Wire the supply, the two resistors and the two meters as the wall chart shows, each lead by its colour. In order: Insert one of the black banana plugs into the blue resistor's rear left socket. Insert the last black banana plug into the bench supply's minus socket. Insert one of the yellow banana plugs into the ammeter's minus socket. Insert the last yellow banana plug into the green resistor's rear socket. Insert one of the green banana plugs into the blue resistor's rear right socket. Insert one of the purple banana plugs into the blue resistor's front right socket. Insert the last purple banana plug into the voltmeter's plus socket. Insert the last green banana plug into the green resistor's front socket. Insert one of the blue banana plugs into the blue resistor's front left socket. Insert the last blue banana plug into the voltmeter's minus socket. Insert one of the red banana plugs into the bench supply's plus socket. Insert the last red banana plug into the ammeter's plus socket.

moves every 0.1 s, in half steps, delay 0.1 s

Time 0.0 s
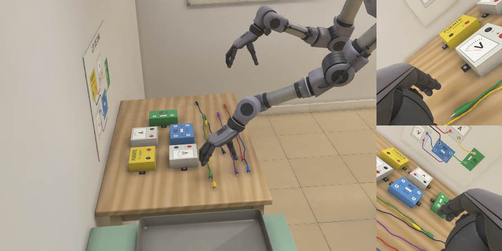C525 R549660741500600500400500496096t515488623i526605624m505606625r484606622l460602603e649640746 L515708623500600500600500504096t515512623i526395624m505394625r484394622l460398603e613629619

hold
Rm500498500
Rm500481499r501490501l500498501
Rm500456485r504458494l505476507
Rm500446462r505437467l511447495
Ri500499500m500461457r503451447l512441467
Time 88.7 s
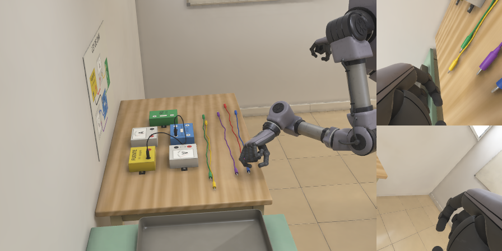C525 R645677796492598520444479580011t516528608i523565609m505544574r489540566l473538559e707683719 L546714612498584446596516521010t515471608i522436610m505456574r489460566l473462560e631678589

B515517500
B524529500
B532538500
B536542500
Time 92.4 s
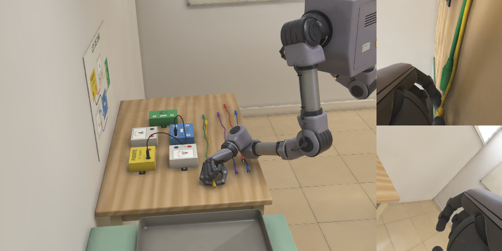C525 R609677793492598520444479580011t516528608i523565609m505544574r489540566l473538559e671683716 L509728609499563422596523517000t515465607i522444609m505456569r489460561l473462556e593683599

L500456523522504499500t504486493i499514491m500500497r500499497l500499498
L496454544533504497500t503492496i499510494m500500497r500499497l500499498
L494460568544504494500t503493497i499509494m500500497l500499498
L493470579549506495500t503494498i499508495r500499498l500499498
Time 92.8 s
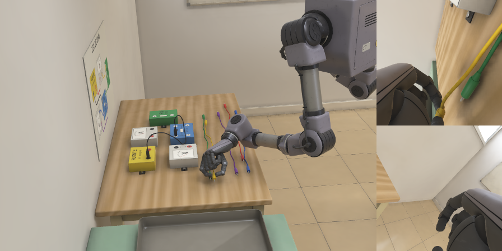C525 R609677793492598520444479580011t516528608i523565609m505544574r489540566l473538559e671683717 L509721614499574433597518518000t513464608i522444610m505456565r488459558l473461553e595682599

L490474586552508495500m500499498
L493478586550506497500r500498499l500499499
L492480587550506497500
L492482587552506495500
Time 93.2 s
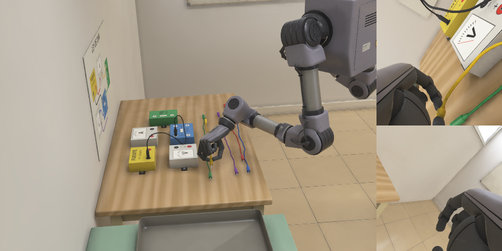C525 R609677793492598520444479580011t516528608i523565609m505544574r489540566l473538559e671683716 L507716633499593464598508519000t515465608i522444610m505455563r488458556l472460551e595684605

L492482587554508494500t502492497i499509495
L493484589552508495500t502490496i499510494
L492486587552506495500t503489495i499511493
L490486589552506495500t503487493i499513491
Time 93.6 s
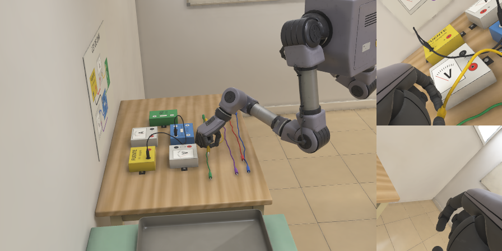C525 R609677794492598520444479580011t516528608i523565609m505544574r489540566l473538559e671683716 L506712653501600500599498515000t514465608i522444610m505455562r488457555l472460551e593684610

L490486589552508495500t504486492i499514490
L490486589552508495500t504484491i499516489
L487488588554506494500t504484492
L484488588552506495500
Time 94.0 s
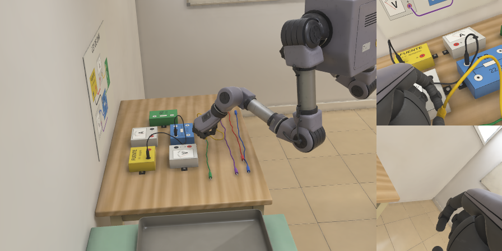C525 R609677794492598520444479580011t516528608i523565609m505544574r489540566l473538559e671683716 L504709674506593537599491507000t514465608i522444610m505455562r488457555l472460551e590685612

L482488595540504497500
L479488604529504498500
L472486615514502499500
L466484617
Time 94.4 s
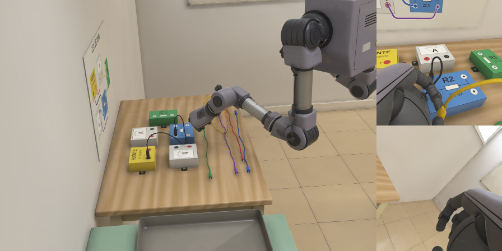C525 R609677793492598520444479580011t516528608i523565609m505544574r489540566l473538559e671683716 L500706696510577563599487500000t513464608i522444610m505455562r488457555l472460551e585685620

L458486616
L447488609
L429488598
L412488583
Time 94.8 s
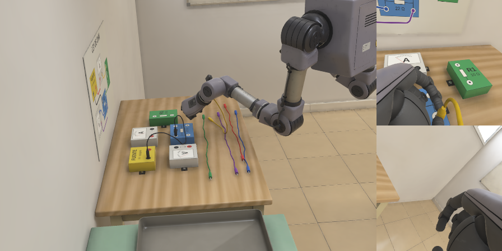C525 R609677794492598520444479580011t515528608i523565609m505544574r489540566l473538559e671683716 L491703720511576564599486499000t513464608i522444610m505455562r488457555l472460551e576682643

L393490555
L381492526
L377494494
L380494469
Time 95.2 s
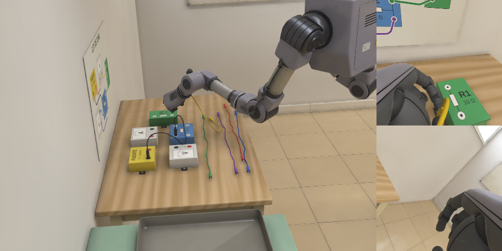C525 R609677794492598520444479580011t516528608i523565609m505544574r489540566l473538559e671683716 L470701733511576564599486499000t513464608i522444610m505455562r488457555l472460551e555673654

L396494437
L415496409
L442508396t505487493i499514489
L466522403t504492496i499510493
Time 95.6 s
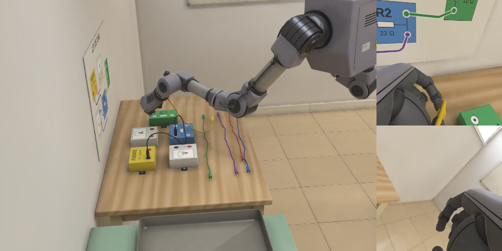C525 R609677794492598520444479580011t516528608i523565609m505544574r489540566l473538559e671683717 L448699722511576564599486499000t513464608i522444610m505455562r488457555l472460551e537667647

L490536442t504494497i499508494
L508544484
L511530504t503492497
L504512502t502492497i499507496
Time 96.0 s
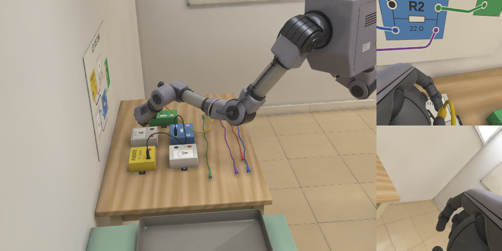C525 R609677793492598520444479580011t516528608i523565609m505544574r489540566l473538559e671683716 L445706709511576564599487500000t515465608i522445609m505455562r488457555l472460551e536670637

hold
hold
hold
L505504516503500500500
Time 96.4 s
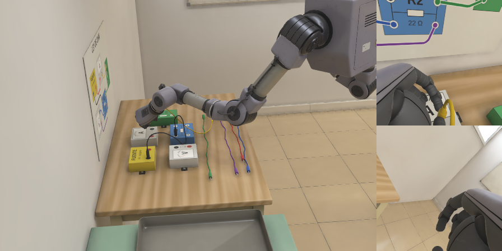C525 R609677794492598520444479580011t516528608i523565609m505544574r489540566l473538559e671683716 L445707709510576564599487500000t515465609i522445609m505455562r488457555l472460551e536670637

L508508530
L508512530503500500500
L505514519503498500500
L502516506
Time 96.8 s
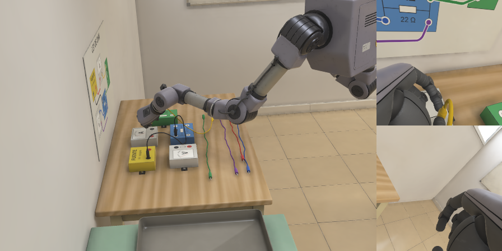C525 R609677794492598520444479580011t516528608i523565609m505544574r489540566l473538559e671683716 L446709714510575565599487499000t515465609i522445609m505455562r488457555l472460551e537670640

L501516502501500502500
L500516500
L500514500
L500508500
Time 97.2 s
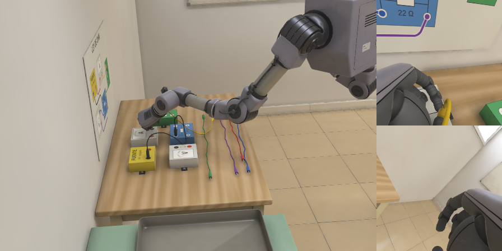C525 R609677794492598520444479580011t516528608i523565609m505544574r489540566l473538559e671683716 L447712715509574566599488500000t515465609i522445609m505455562r488457555l472460551e538670641

hold
hold
hold
hold
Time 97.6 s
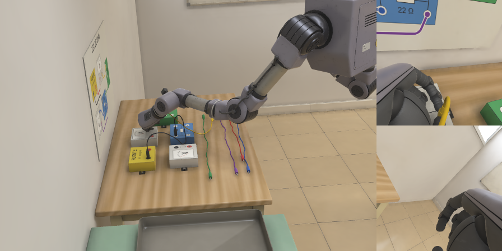C525 R609677794492598520444479580011t516528608i523565609m505544574r489540566l473538559e671683716 L447713715509574566599488500000t515465609i522445609m505455562r488457555l472460551e538670642

L503506500
L503510500t502488494i499511493m500500501r500501501
L504516499t503483491i499516489
L504520499t504479488i499518487
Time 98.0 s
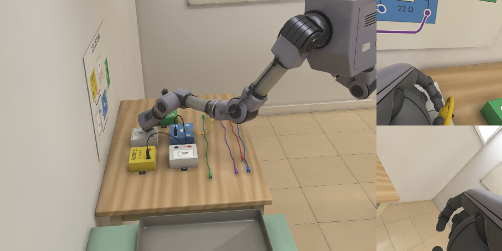C525 R609677794492598520444479580011t516528608i523565609m505544574r489540566l473538559e671683716 L447714715509574566599488500000t515465609i522445609m505455563r488457556l472460551e538670642

L504522499t505476485i499520484
L504520499t506472481i499522483
L504514499t507469476i498522483m500500499
L504512499t508466472i498522484r500499499
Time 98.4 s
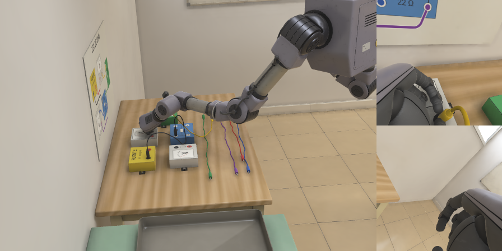C525 R609677794492598520444479580011t516528608i523565609m505544574r489540566l473538559e671683716 L447717715509574566599488500000t514467610i521449605m505455563r488458556l472460551e538670642

Li498521485
L503512498t510466471i498520486
Lt511466470i498520487
Li499518489
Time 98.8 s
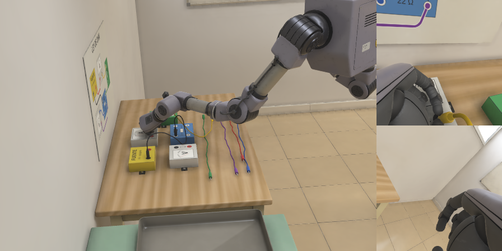C525 R609677794492598520444479580011t516528608i523565609m505544574r489540566l473538559e671683716 L448718715510574566599487500000t512457607i521458599m505455562r488457555l472460551e538670642

L498502501t504505505i501489513m500500502r500501502l500500501
Lm500501506r500502505l500501504
Lm500501508r500503507l500502506
Lm500501507r500502506l500501506
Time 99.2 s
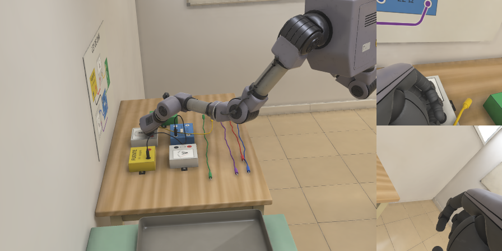C525 R609677794492598520444479580011t516528608i523565609m505544574r489540566l473538559e671683716 L448718715509575566599488500000t512451605i520459603m505456567r488458559l473461553e538670642

Lm500500505r500501505l500501505
L500500500500500500500m500500503
Lm500500502r500500502
Lt503506503i501491506
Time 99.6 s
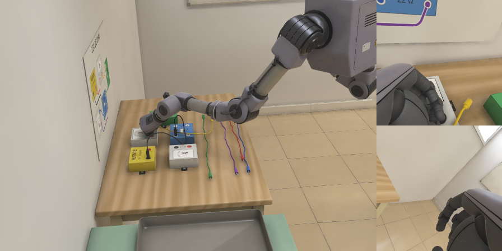C525 R609677794492598520444479580011t516528608i523565609m505544574r489540566l473538559e671683716 L448718715509575565599488501000t512451606i520459604m505456573r489460565l473463558e539670642

Li501490506
Lt503507503
Lt502507502l500500501
Li501490505
Lt502508502
Lt501508503i501490506
Li501489506
Lt501508503
Lt501508503
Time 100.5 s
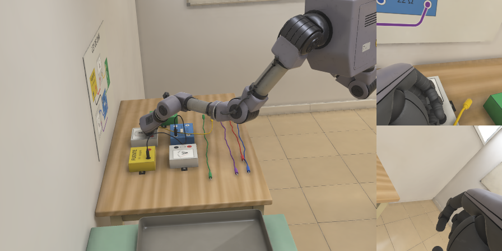C525 R609677794492598520444479580011t516528608i523565609m505544574r489540566l473538559e671683716 L448718715509575565599488500000t511452606i521456604m505456574r489460566l473463559e539670642

hold
Lt501508503i501491505
Lt501506501i501493503m500500499r500500499l500499500
L502496499t500501499l500499499
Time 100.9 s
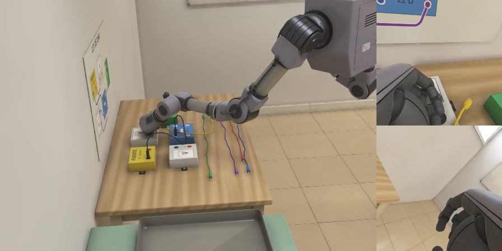C525 R609677794492598520444479580011t516528608i523565609m505544574r489540566l473538559e671683716 L448718715509575565599488500000t511459608i521448609m505456574r489460566l473463559e539670642

L503480498t500503500i500497500l500499500
L507462492498502501500t501510501i501490501m500500501r500500501
L517452479490510507500t502513501i501487501l500500501
L529454465482518516500
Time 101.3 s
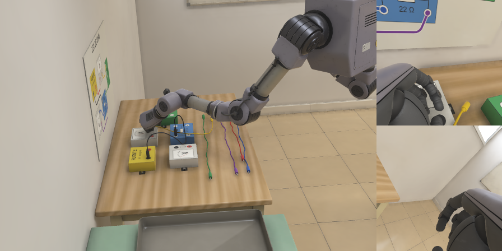C525 R609677794492598520444479580011t516528608i523565609m505544574r489540566l473538559e671683716 L449712713509576564599489499002t512465608i522441609m505456573r489460565l473462559e539671641

L538458458476526521500t501505500i500496500
L541462455471530525500t501501500
L542460453470532526500t501500500i500501500
L542462453470534526500
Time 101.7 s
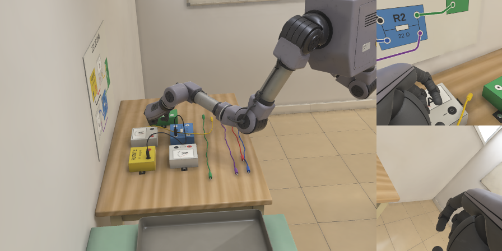C525 R609677794492598520444479580011t516528608i523565609m505544574r489540566l473538559e671683717 L457704704506588547598504481012t514472608i523434609m505456574r489460566l473462559e544676632

L542462453468534527500t501500500
L543462454468532527500t501499500i500501500
L543462454470532526500
L543462454470532526500
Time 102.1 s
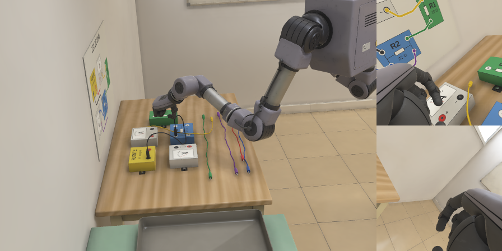C525 R609677794492598520444479580011t516528608i523565609m505544574r489540566l473538559e671683717 L465696693496597526589515457011t515472608i523435609m505456574r489460566l473462559e549679623

L542462453467532526500
L543464454467532526500
L541464455468532527500
L541464455470532526500
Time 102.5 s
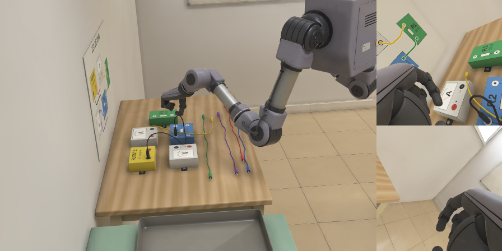C525 R609677794492598520444479580011t516528608i523565609m505544574r489540566l473538559e671683717 L474688682480598505573519434010t515472608i522436609m505456574r489460566l473462559e554681616

L541464455470530523500
L537468459471528522500
L532474466478522517500
L523482477486514511500
